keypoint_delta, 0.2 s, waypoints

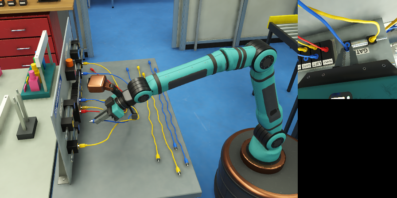R -216 800 904, -81 57 -14, 17 0 -99, 14. Camera 1803, 0 61 79, 100 0 0

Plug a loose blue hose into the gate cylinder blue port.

R489503500502500488497500516
